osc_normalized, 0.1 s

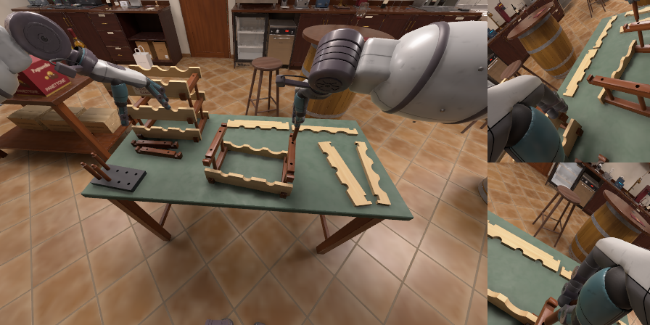R 700 -139 254, 3 -4 -100, 99 -10 4, 1, tips 22 45 153, 30 62 154, 6 71 155. L 668 375 276, 0 0 -100, -76 65 0, 119, tips 21 14 152, 30 -130 154, 5 -130 154. Base. Head 5 50. Camera 211 6 593, 64 5 -77, 8 -100 0

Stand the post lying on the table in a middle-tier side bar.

[-0.003, 0.000, -0.018, 0.000, 0.000, 0.000, 1.00, 0.000, 0.000, 0.000, 0.000, 0.000, 0.000, 0.000, 0.000, 0.000, 0.000, 0.000, 0.000, 0.000, 0.000, 0.000, -1.00, 0.000, 0.000, 0.000, 0.000, 0.000, 0.000, 0.000, 0.000, 0.000, 0.000, 0.000, 0.000, 0.000, 0.000]
